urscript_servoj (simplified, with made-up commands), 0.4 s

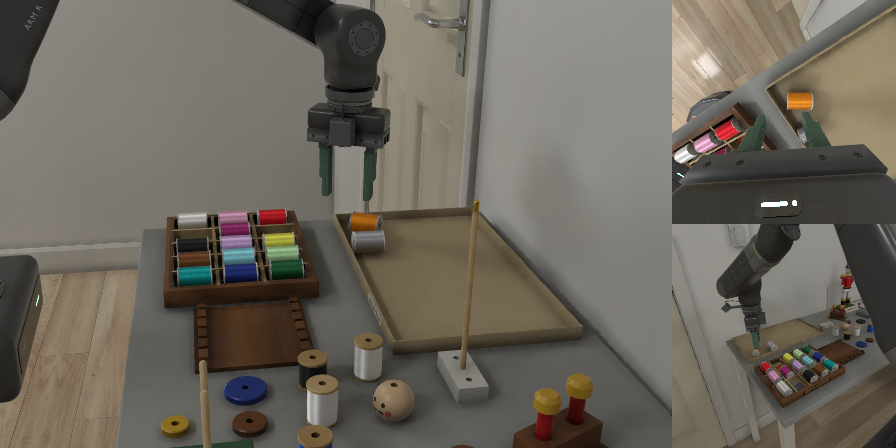R joints -16 45 74 0 61 -45, 616 93 75, -1 0 -100, 88 -48 -1, 51. Torso joints 349. Base. Camera 357 -985 471, 20 90 -38, 98 -22 1
servoj([-0.2799, 0.7882, 1.2887, 0.0016, 1.0706, -0.7878])
rq_move(136)
set_torso([0.349])
set_base([0.000, 0.000, 0.0000])

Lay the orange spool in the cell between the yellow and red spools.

servoj([-0.2623, 0.8561, 1.2080, -0.0048, 1.0755, -0.7203])
